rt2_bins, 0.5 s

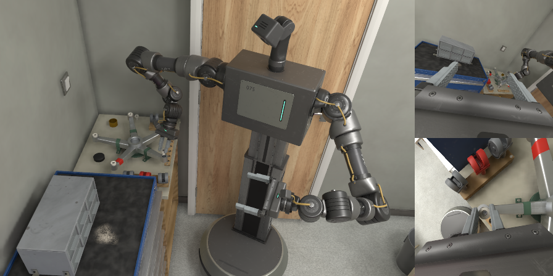R 155 -469 130, 46 -2 -89, -5 -100 0, 24. L 518 86 482, 7 -100 -7, -97 -8 23, 110. Base. Camera 1289 293 1360, -70 -32 -64, -45 89 4

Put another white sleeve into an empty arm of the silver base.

0 130 131 117 128 128 128 253 128 128 128 128 128 128 0 128 128 128
